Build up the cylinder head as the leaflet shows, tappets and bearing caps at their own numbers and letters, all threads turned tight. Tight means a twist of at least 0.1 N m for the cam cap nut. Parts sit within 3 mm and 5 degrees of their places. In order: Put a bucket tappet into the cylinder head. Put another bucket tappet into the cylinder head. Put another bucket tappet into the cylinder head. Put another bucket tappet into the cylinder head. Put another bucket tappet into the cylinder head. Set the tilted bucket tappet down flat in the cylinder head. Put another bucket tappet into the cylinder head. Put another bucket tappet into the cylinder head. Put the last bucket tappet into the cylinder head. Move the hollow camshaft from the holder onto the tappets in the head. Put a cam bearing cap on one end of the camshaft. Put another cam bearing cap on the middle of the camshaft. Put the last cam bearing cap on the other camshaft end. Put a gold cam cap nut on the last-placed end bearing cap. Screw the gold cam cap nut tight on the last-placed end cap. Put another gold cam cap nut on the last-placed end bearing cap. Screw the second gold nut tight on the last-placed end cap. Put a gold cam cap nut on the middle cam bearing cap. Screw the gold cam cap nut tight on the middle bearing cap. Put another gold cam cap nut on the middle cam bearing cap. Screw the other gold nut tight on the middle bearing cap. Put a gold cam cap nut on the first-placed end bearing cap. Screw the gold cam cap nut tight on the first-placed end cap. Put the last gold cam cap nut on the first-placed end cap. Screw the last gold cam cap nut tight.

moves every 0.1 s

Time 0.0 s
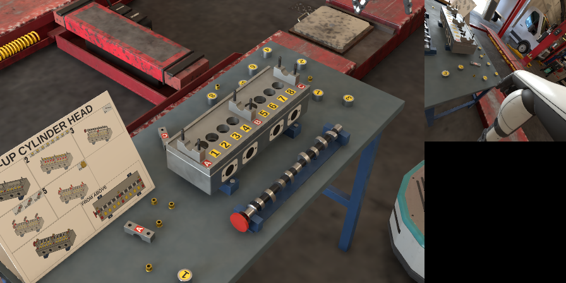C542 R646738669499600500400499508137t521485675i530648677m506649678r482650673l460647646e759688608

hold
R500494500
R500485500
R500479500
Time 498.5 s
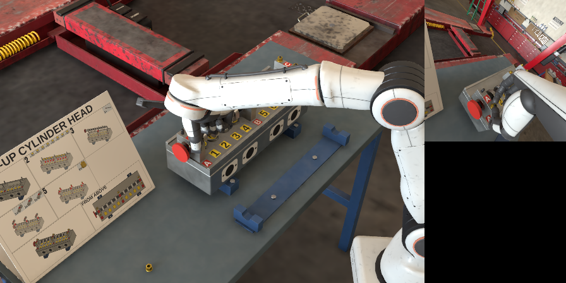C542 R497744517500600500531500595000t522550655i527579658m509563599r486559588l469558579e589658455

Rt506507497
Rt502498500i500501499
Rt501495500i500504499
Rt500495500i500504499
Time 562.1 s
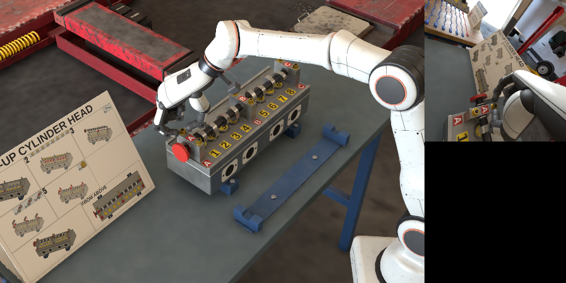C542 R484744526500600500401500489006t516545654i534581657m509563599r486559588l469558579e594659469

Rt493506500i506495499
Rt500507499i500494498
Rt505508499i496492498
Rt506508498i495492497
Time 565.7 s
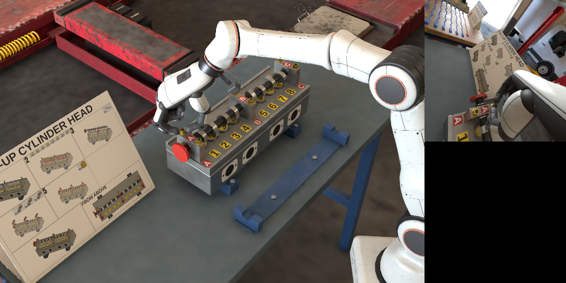C542 R484744526500600500401500489007t526544654i526583656m509563599r486559588l469558579e594659469

Rt492499500i506500500
Rt488503500i510497500
Rt489505500i510495500
Rt494506500i505495500
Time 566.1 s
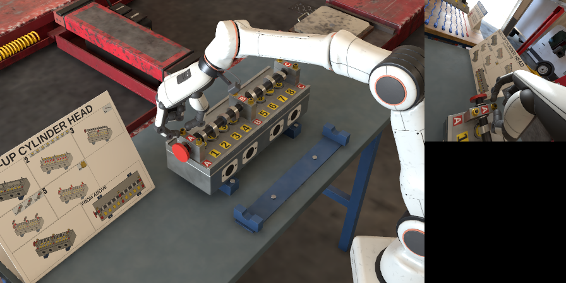C542 R484744526500600500401500489004t514547654i537580657m509563599r486559588l469558579e594659469

Rt501507499i499494499
Rt505509498i495492497
Rt506508498i495492497
Rt506505499i496495498
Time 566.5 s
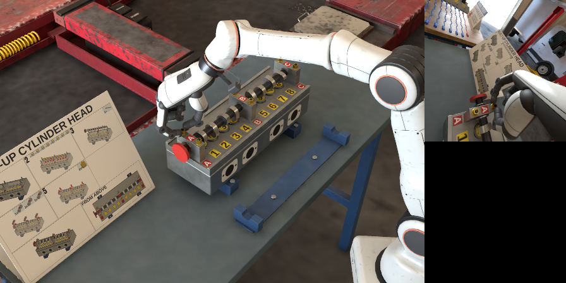C542 R485743526499600500401499489000t514552654i535575657m509563599r486559588l469558579e594659469

Rt507505498
Rt507505498i496495497
Rt508505497i496495496
Rt509505497i496495496
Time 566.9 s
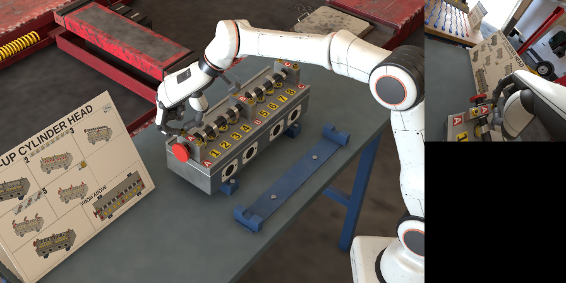C542 R484743526500600500401500489000t518550655i531577658m509563599r486559588l469558579e594659469

Rt509505497i496495496
Rt509506497
Ri498494497
Rt507507497
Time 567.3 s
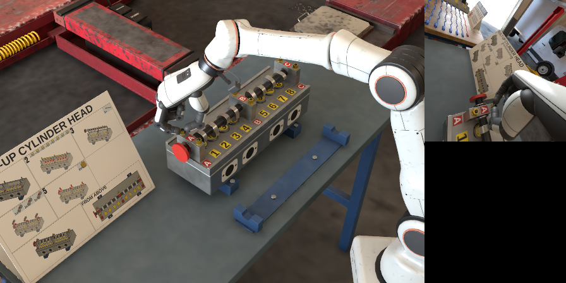C542 R484743526500600500401500489001t523549654i526578657m509563599r486559588l469558579e594659469

Rt504504498i500497498
Rt502498499i500502499
Rt502495500i499505500
hold
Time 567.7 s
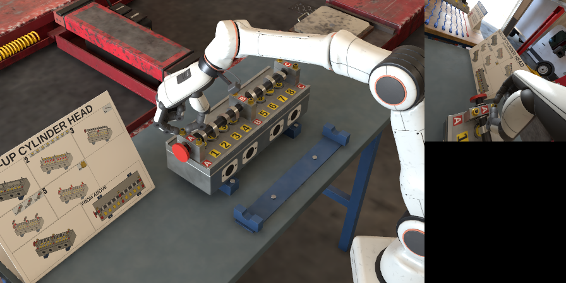C542 R485744526500600500401500489006t526545654i526582657m509563599r486559588l469558579e594659469

Rt500497501i500503500
Rt499499500
Ri501500500
Rt500501500i500501500
Rt499502501i499503500m500500503r500499502l500499501
Rt499502501m499499507r500497505l501498504
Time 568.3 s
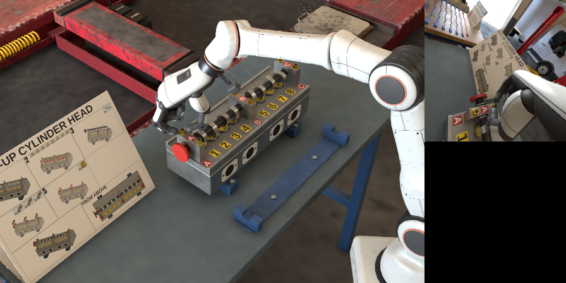C542 R484744526500600500401500489008t525544654i526585657m509563599r486559589l469558580e594659469

Rt499502500m499498506r500498505l501498504
R502499499500499500500t500503500i500499500m500500503l501499504
R503497498500496500500m500500501
R503497498500491500500l500500501
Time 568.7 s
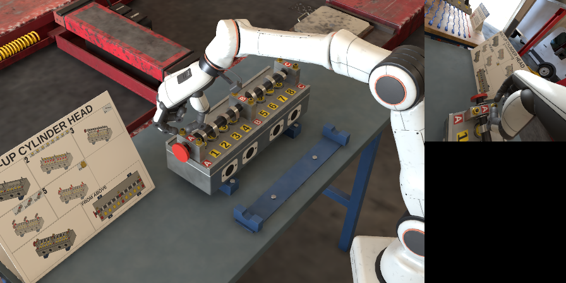C542 R485743526500600500401499484005t525548655i525586657m509562605r486557594l470556585e594659470

R502498499500485500500
R501500500500482500500
R500500500500481500500
R500499499499481500500
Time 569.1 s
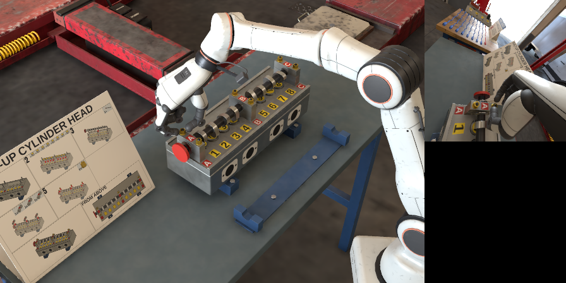C542 R485743526499600501409499459005t525548655i525586657m509562605r486557594l470556585e590662474

R501499499499481499500
R501500499499483499500
R501502499499487500500
R501502500500492500500
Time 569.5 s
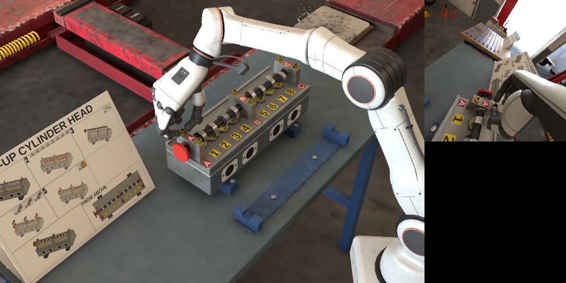C542 R485744526499600500421499439005t525548655i525586657m509562605r486557594l470556585e584667480

hold
hold
hold
R501499499t500502500i500497500
Rt500504500i501494500
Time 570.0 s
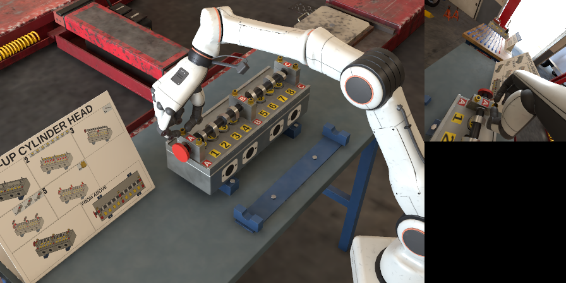C542 R485744526499600500421500438003t525549655i525584657m509562605r486557594l470556585e583668481

Rt500504500
Rt500499499i501494499
Rt500502498i500497498
Rt501509496i501492495m500500496r500501496l500500497
Rt501515493i502487492m500499495r500500496l501500496
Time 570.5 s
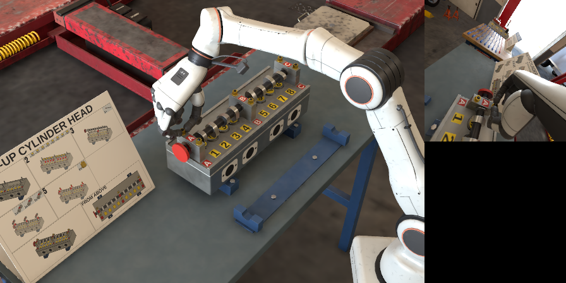C542 R485744526500600500421500438000t525551654i526580656m509562603r486558591l470556583e583668481

Rt502515493i503486492m500500495r500500496l501501496
Rt502515493i503485492m500500495r500500496l501501496
Rm500500496r499500496
Rm500500496r499501496l501501497
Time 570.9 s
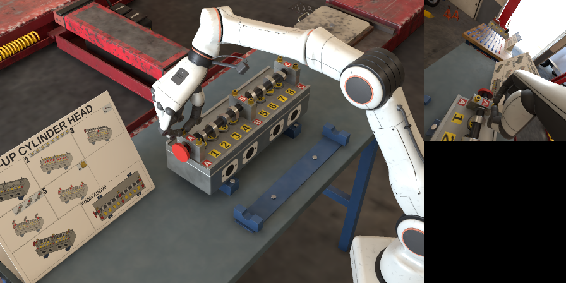C542 R485744526499600500421500438000t525551654i526580657m509561597r486557586l470557578e583668481

Rm500500496r500501496l500501497
Rm500500496r500501496l500501497
R501499499500501500500m500500496r500501496l500501497
R501499499500505500500
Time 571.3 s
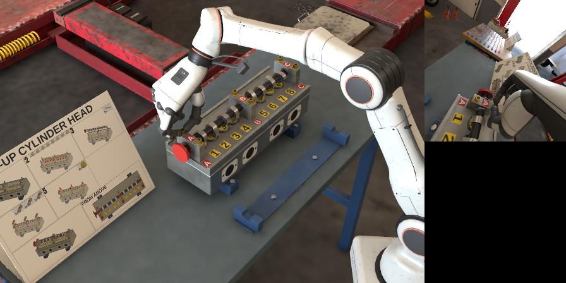C542 R485744526499600500421500439000t524551654i526580657m509561592r486558582l469558575e583668481

R501499499500510500500m500502498r499502498l500501498
R501499500500513500500
R501499500500513500500m500502498r500502499
R501499500501513500500
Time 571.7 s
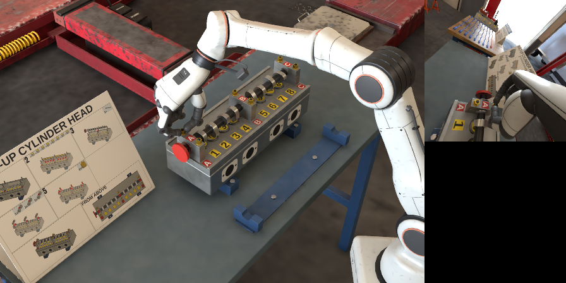C542 R485744526500600499411500455000t523551654i526580657m509564589r486560580l469559573e587665477

R501499500501513500500
R501499500501513500500
R501500500501513500500
R501500500501513500500
